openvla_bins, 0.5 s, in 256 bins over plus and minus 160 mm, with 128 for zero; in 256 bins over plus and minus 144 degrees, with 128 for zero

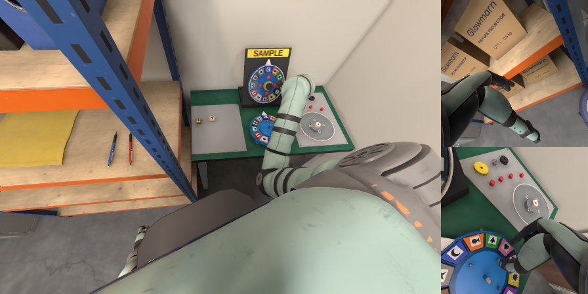R 257 -96 659, -34 45 82, 93 8 35, 20, tips 13 17 104, 13 62 105, 6 37 62. L -313 404 703, -4 45 89, 42 82 -40, 81, tips 13 10 103, 18 -89 104, 3 -90 105. Base. Camera 903, 4 -45 -89

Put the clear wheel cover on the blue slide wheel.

129 114 100 127 147 136 63 128 128 128 128 128 128 128 128 128 128 128 128 128 128 128 255 128 128 128 128 128 128 128 128 128 128 128 128
